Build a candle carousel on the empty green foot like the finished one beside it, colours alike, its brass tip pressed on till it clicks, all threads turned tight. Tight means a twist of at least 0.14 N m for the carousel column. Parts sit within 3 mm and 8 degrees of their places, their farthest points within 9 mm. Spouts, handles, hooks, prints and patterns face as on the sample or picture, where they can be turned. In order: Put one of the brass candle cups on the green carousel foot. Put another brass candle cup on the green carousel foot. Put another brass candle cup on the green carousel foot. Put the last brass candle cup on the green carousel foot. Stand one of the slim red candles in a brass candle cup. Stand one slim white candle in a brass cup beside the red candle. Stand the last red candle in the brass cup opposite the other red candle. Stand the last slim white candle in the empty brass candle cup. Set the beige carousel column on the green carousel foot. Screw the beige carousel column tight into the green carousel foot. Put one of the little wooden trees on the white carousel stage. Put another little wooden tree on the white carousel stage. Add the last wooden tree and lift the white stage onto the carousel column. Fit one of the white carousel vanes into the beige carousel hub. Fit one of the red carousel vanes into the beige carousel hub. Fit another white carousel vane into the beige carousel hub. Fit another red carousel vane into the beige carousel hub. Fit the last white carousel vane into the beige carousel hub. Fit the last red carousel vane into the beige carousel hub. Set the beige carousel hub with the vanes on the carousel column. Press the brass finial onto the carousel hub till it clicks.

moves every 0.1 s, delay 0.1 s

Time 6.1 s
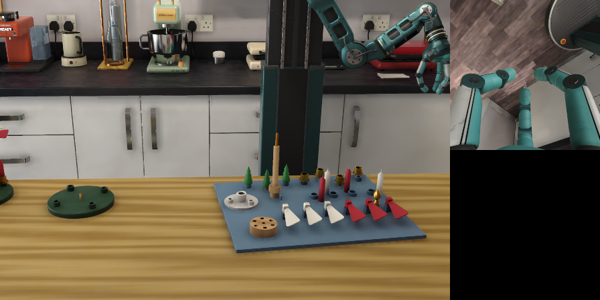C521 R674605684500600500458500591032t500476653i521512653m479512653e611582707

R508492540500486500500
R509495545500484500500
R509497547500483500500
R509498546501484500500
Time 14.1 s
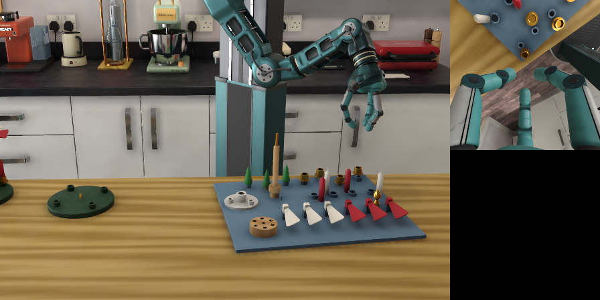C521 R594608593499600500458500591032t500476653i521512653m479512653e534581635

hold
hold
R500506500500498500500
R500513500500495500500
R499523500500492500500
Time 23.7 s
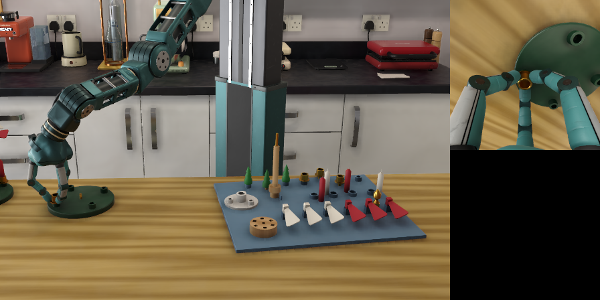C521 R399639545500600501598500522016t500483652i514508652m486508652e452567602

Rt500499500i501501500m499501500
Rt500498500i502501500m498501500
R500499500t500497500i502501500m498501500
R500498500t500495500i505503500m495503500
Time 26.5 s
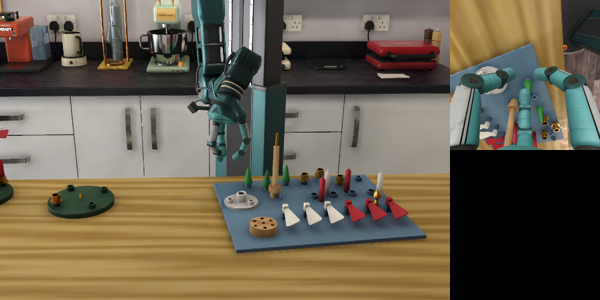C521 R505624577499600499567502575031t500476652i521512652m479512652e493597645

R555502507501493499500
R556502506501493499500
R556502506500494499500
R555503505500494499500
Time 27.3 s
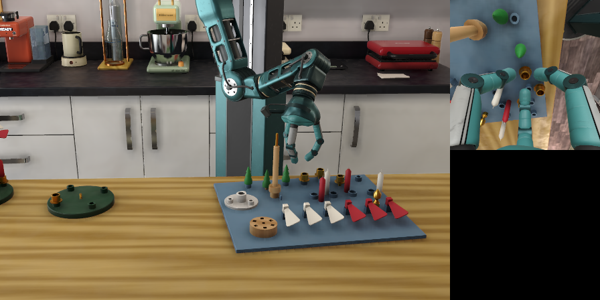C521 R550626581500600499552501585031t500476652i521512652m479512652e512592637

R551509496500495500500
R543510496501496500500
R534511496500497499500
R522511496500498499500
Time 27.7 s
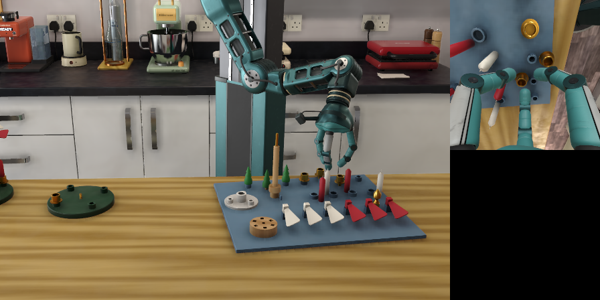C521 R574631580499600500546500589031t500476652i521512652m479512652e526585632

R512510497500498499500
R504507498
hold
hold
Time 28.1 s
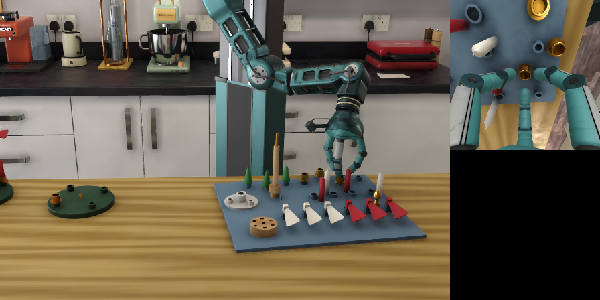C521 R578635578500600500544500590031t500476652i521512652m479512652e531582630

hold
hold
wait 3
R499505501
R499511501
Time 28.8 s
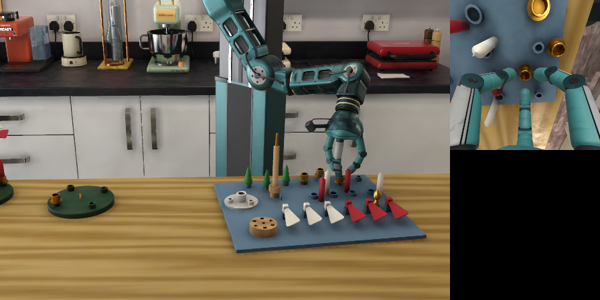C521 R578635578500600500544500590031t500476652i521512652m479512652e531582630

R500512500
R501510500
R500506500
hold
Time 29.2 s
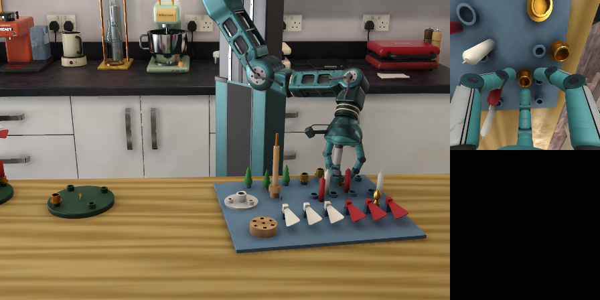C521 R578639579500600500544500590031t500476652i521512652m479512652e530582630

hold
hold
R500500500t500504500i496498500m504498500
R500501500
Ri496498500m504498500
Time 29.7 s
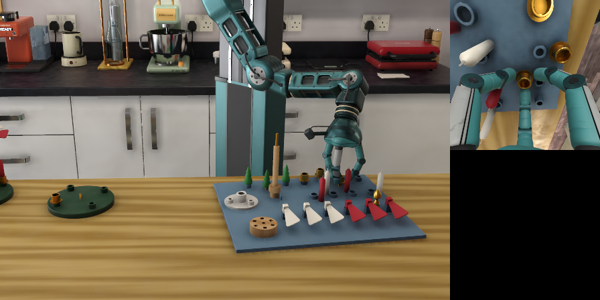C521 R578640579500600500544500590030t500476652i520512652m480512652e530582630

Rt500504501i496498500m504498500
Ri497498500m503498500
Rt500502500i499500500m501500500
Rt500503498i495497498m505497498
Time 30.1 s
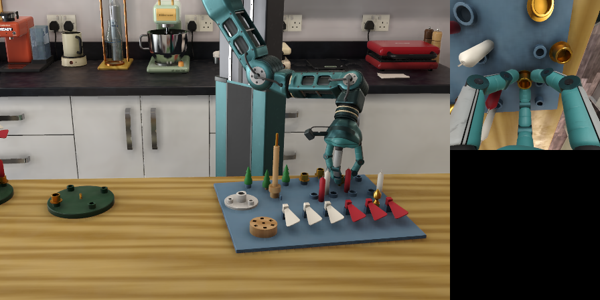C521 R578640579500600500544500590021t500481652i516509652m484509652e530582630

R500498500t500506497i491495496m509495496
R498492500
R494484501500501500500
R482478502500502500500
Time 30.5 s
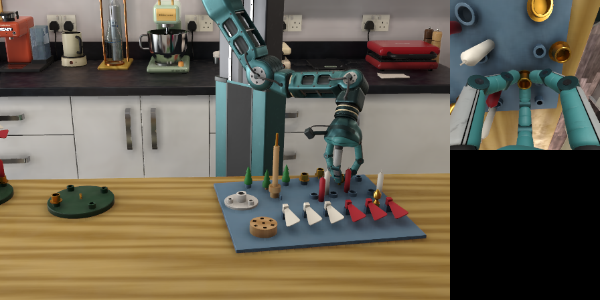C521 R578639579500600500544500590017t500482652i514508652m486508652e530582630

R469475504500503500500
R458476504500503500500
R452479503500503501500
R448482502500503501500
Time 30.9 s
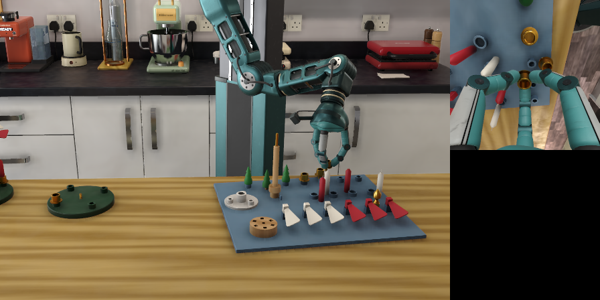C521 R566629580501600500547500588017t500482652i514508652m486508652e522587633

R448485500500504500500
R448487499500504500500
R447488498500503501500
R446490496501503501500
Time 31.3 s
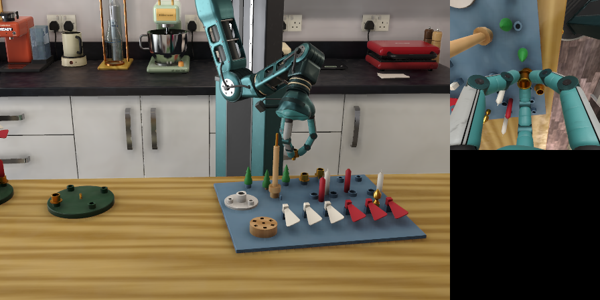C521 R544622580501600499552500585017t500482652i514508652m486508652e509593637

R447491495500503501500
R447493493500503501500
R447494492500504501500
R447495491500504501500
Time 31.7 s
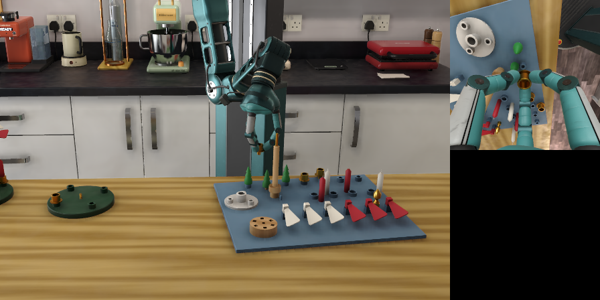C521 R521618578501600500556500583017t500482652i514508652m486508652e500596640

R447496490500503501500
R447497489500503500500
R447498488499503500500
R447499487499503501500
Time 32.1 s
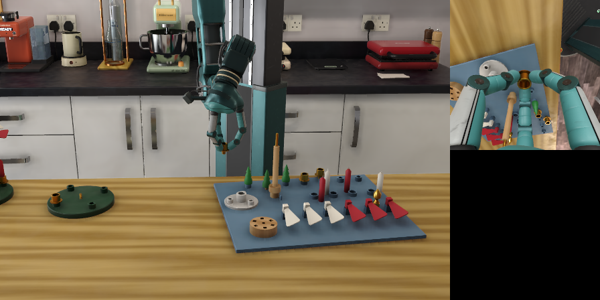C521 R498616574501600500560499580017t500482652i514508652m486508652e493596640

R448500485500504501500i493495496m507495496
R448501483500504501500i493495496m507494496
R449503483500503501500i493495496m507494496
R450504482500503501500i494495497m507494497
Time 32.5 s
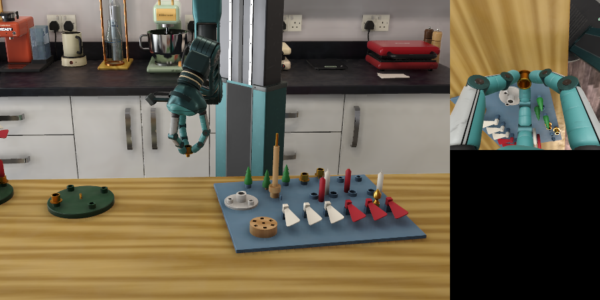C521 R475616568501600500564500577017t500482652i514508652m486508652e487596636

R450505481499503501500i494495497m507494496
R450506480499503500500i494495497m507494496
R451508479500504500500i494495497m507494496
R452509477500504501500i493495496m507494496
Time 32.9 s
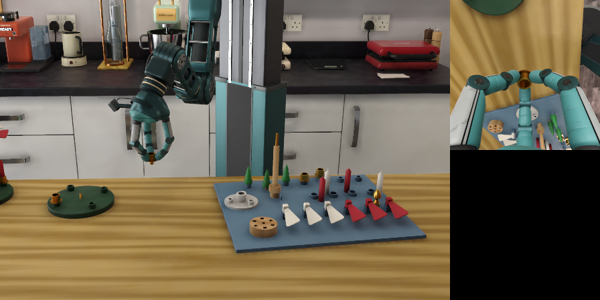C521 R453619560501600500567499574017t500482652i514508652m486508652e480593629

R454511475499503501500i493495496m506494496
R456513475499503501500i493494496m506494496
R460514477499503501500i494495496m506494496
R468514480i494495497m506494497
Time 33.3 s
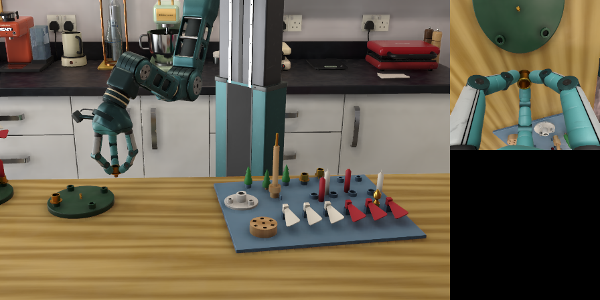C521 R435623552501600500571499571016t500482652i514508652m486508652e471587619

R477515483499502500500i494494497m506494497
R486513489i494494497m506494497
R493511494500501501500i494494497m507494496
R498506497i494494496m507494496
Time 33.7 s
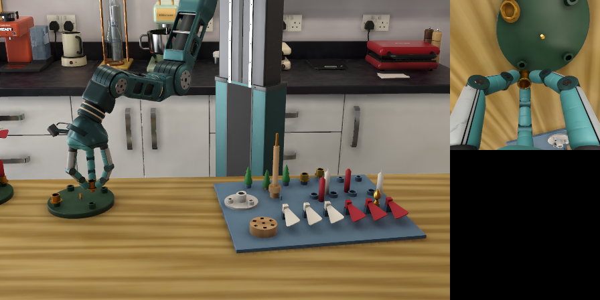C521 R421630544501600500573499568017t500482652i514508652m486508652e464582613

Ri494494496m507494496
Ri494494496m506494496
Ri494494497m507494496
R500501500i494494497m506494496
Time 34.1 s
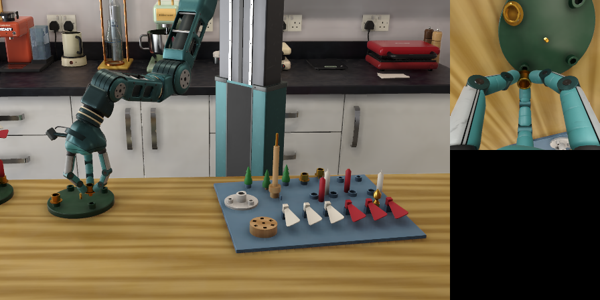C521 R421631543500600500573500568016t500482652i514508652m486508652e464581613

R501506500i494494497m506494496
R501511501i494494496m506494496
R501512501i494494496m506494496
R500509500i494494496m506494496
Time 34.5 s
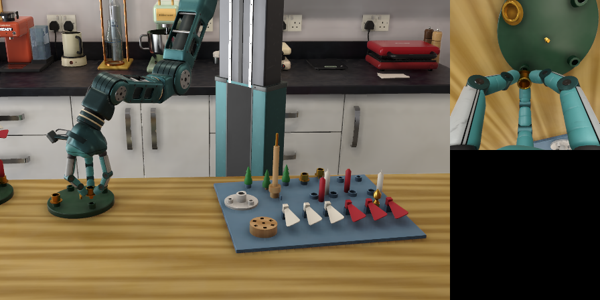C521 R421634543500600500573500568017t500482652i514508652m486508652e465582613

R500507500i494494497m506494497
R500507500i494494497m506494497
R500507500i494494497m506494497
R500506500i494494496m506493496
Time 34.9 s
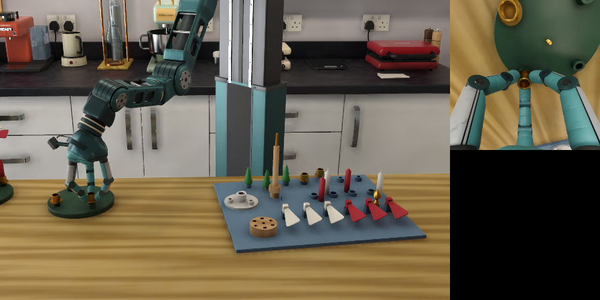C521 R421637543500600500573500568017t500482652i514508652m486508652e465582613

Ri494494496m506493496
Ri494494496m506493496
R500500500i495494496m506493496
Ri495494497m506493497
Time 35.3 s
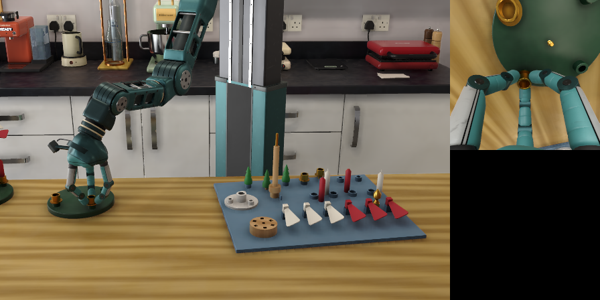C521 R421639543500600500573500568017t500482652i514508652m486508652e465582613

Rt500504498i496495497m504495497
R500499500t500501499i498498499m501498499
Rt500499500i501500500m499500500
R500499500t500499500m499501500
Rt500498500i502501500m499501500
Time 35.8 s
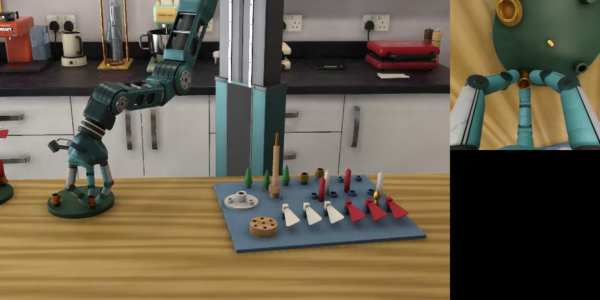C521 R421639543500600500573500568018t500481652i514508652m485509652e465582613

R500499500t500497500i502501500m498501500
Rt500495500i505503500m496502500
R500498500t500497500m496503500
R500496500t500498500
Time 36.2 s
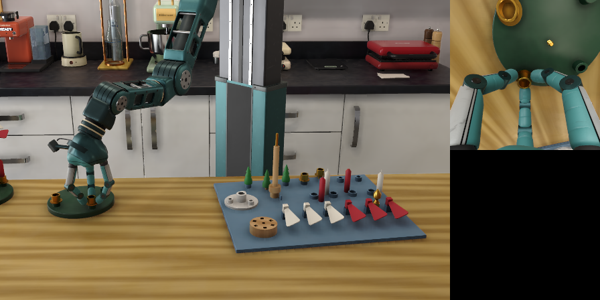C521 R421639543500600500573500568024t500478652i517510652m483510652e465582613

R500490501
R503484502m499501500
R516481506500499500500
R531482511i501500500
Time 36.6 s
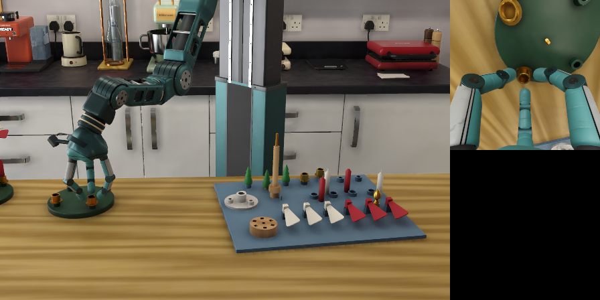C521 R421634543500600500573500568030t500476652i520512652m480512652e465582614

R542485516500498500500
R548488518
R551491519501498500500
R551493518501498499500
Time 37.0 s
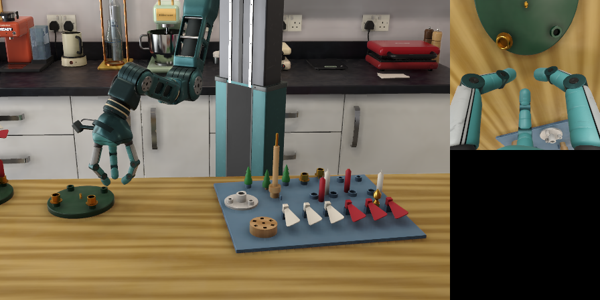C521 R438628549499600499572501570031t500476652i521512652m479512652e474589621

R550495518501498499500
R551496518501498499500
R551497518501498500500
R551497518500498500500
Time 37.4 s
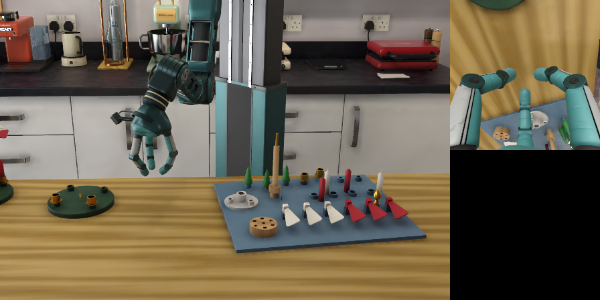C521 R460625557500600500569501572031t500476652i521512652m479512652e483593629

R551497517500498499500
R551498517501497499500
R551498517
R551499517501498499500
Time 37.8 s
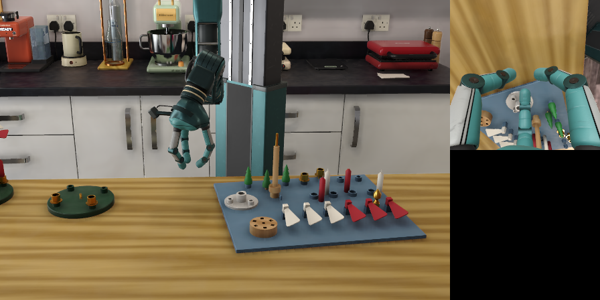C521 R482624564499600500567501574031t500476652i521512652m479512652e490596637

R551499516500498499500
R551500517500498500500
R551500517501498500500
R551500516501498499500
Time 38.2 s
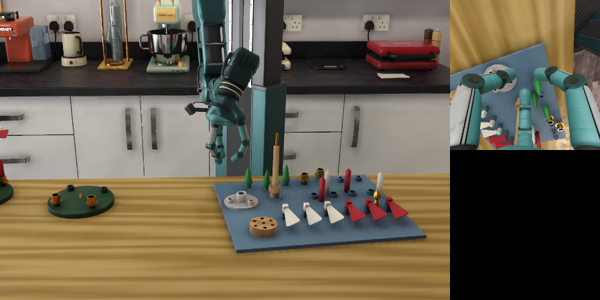C521 R504623571499600499565501576031t500476652i521512652m479512652e495596640

R551501516500498499500
R551502516500498499500
R552503515501498499500
R552503515501498499500
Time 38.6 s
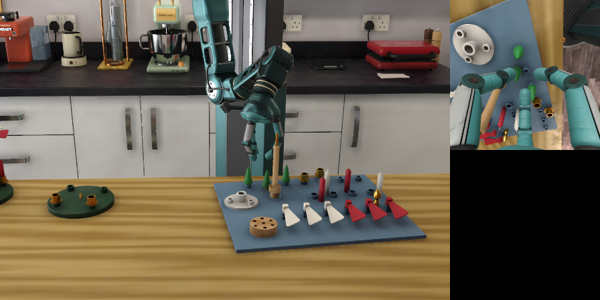C521 R526624578499600499562501578031t500476652i521512652m479512652e502595640

R551504515500498499500
R550506515500498500500
R548509514500498500500
R545511513500498499500
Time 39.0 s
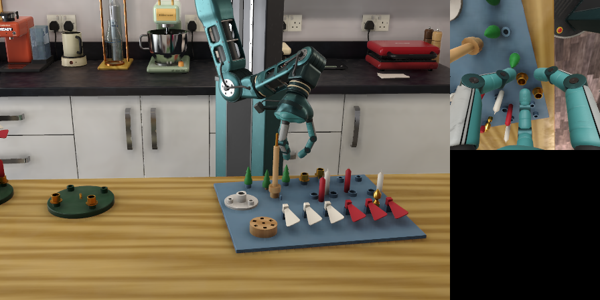C521 R546625584500600499560501580031t500476652i521512652m479512652e512592638

R537513510501498499500
R527515507
R516514504500499499500
R507512502
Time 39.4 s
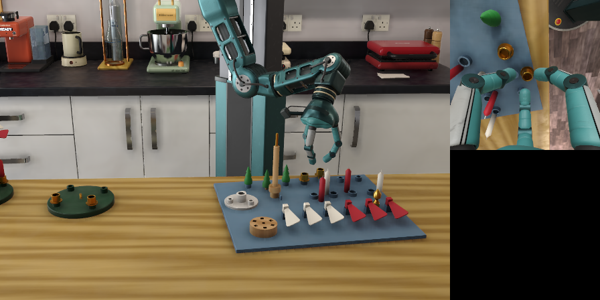C521 R565631589499600500558500581031t500476652i521512652m479512652e521589637

R502507501
hold
hold
hold
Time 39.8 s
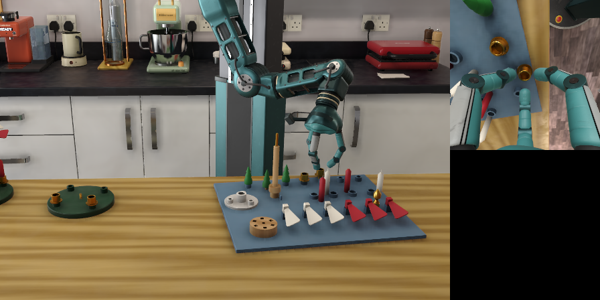C521 R567635590500600500558500582031t500476652i521512652m479512652e521589638

R499505500
R499511500
R499513500
R500510500
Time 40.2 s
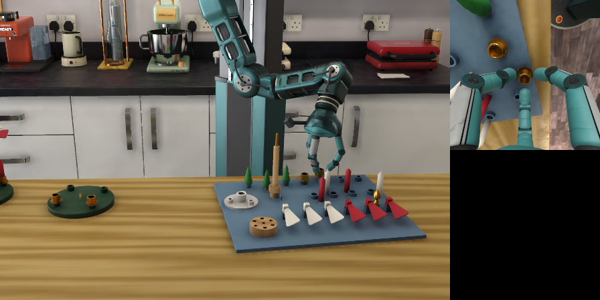C521 R567638590500600500558500582031t500476652i521512652m479512652e521589638

R500506500
hold
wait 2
R500500500t500504500i496498500m504498500
R500501500
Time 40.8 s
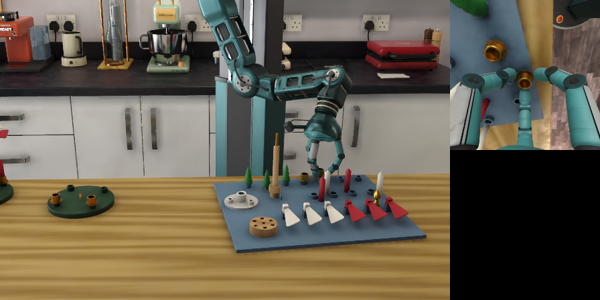C521 R567640590500600500558500582031t500476652i521512652m479512652e520589638

Rt500504500
Rt500504500i496498500m504498500
Rt500499500i499500500m501500500
Rt500503499i495497498m505497498
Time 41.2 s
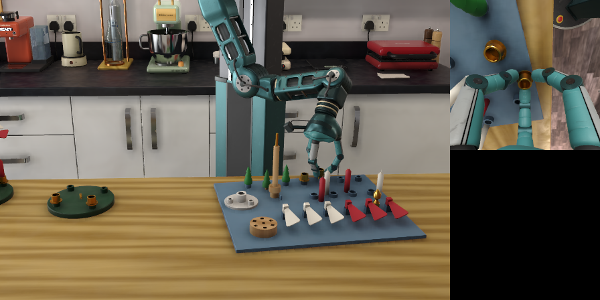C521 R567640590500600500558500582022t500481652i517510652m483510652e520589638

Rt500506497i492495496m508495496
R500498500
R498492500
R493485500
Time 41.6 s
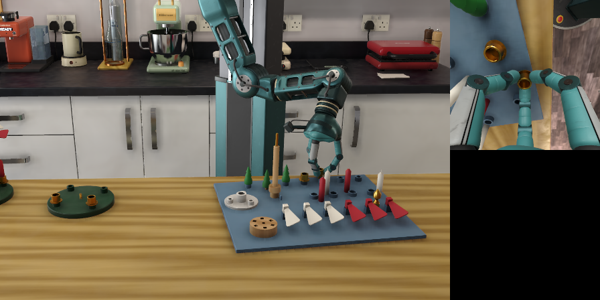C521 R567640590500600500558500582017t500483651i514508651m486508651e520589638

R479483499500501500500
R464483498500502500500
R453485497500503500500
R448488496500503500500
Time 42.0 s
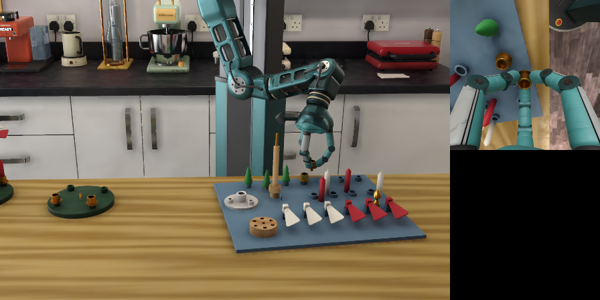C521 R558633589500600499559500581017t500483651i514508651m486508651e515592640

R447491496500503501500
R447493495501502501500
R447494494500502501500
R446495493500503501500
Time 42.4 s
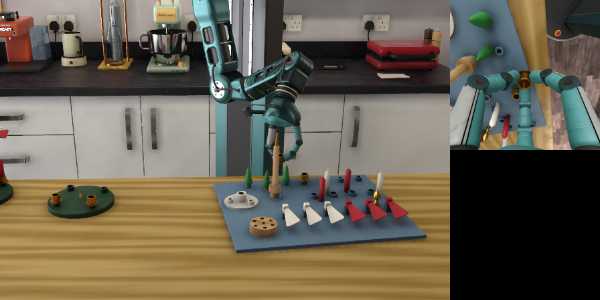C521 R536629588501600500562500578017t500483651i514508651m486508651e502596644

R446496493500503500500
R446496493500503500500
R447497492500503501500
R447497491499503501500
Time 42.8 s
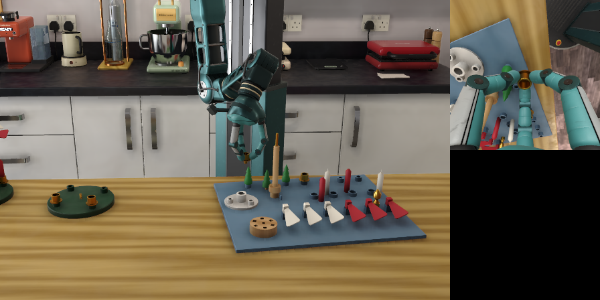C521 R512627585501600500565499576017t500483651i514508651m486508651e493598649

R447498490499503501500
R447498490
R447498490500502501500
R447498489500503501500
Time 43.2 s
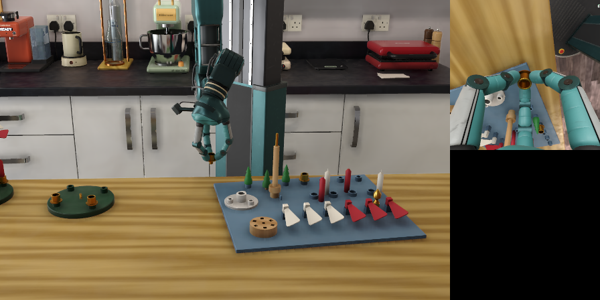C521 R489626581501600500568500573017t500483651i514508651m486508651e489598652

R447499488500503501500
R447500488500503501500
R448500488499503501500
R448500487499503500500
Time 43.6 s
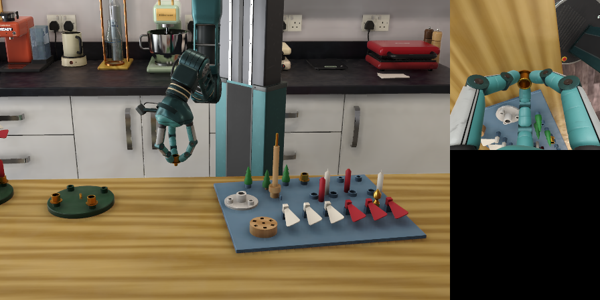C521 R466626576500600501571499570017t500483651i514508651m486508651e487598647

R447501487500503500500
R448502486500503501500
R450504486
R454505487500502501500
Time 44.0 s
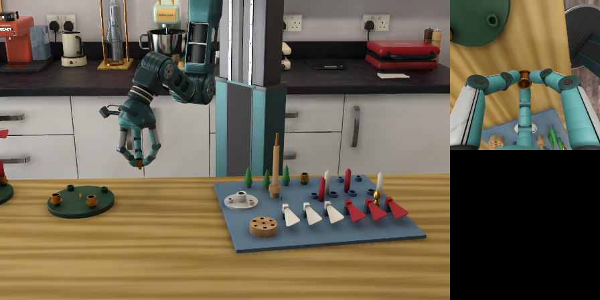C521 R443626571501600500574499567017t500483651i514508651m486508651e480595638

R462506489500502501500
R470507491499502501500
R481508493
R489508496
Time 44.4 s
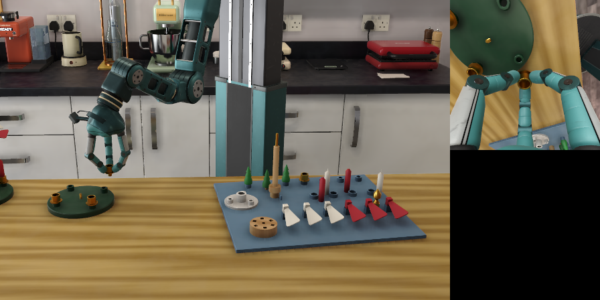C521 R426629566501600500576499565017t500483651i514508651m486508651e472592631

R496505499500501500500
hold
hold
hold
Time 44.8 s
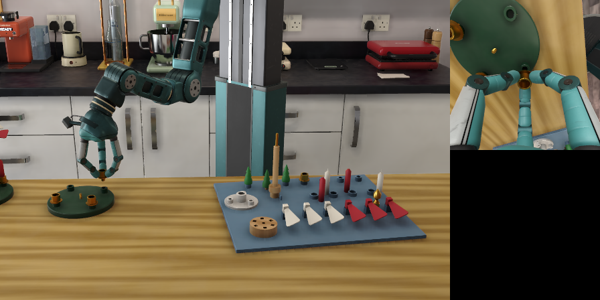C521 R423631565501600500577500564017t500483651i514508651m486508651e471592630

hold
R500506500500500501500
R501511500500500502500
R501512500
R500510500
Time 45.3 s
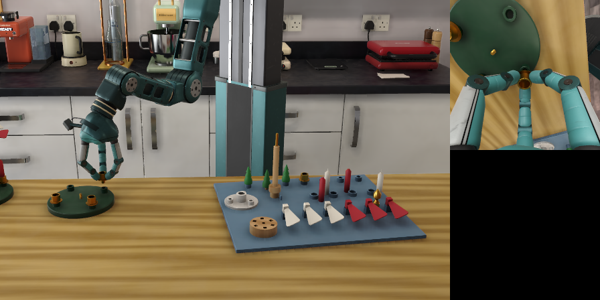C521 R423634565499600500577501564017t500483651i514508651m486508651e471592631

R500508500
R500507500
R500506500
R500506500
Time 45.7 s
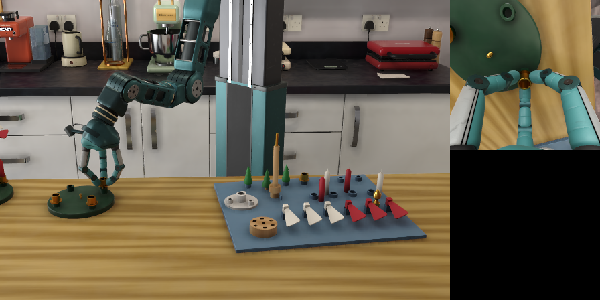C521 R424637565499600500577501564017t500483651i514508651m486508651e472593631

hold
hold
R500500500
hold
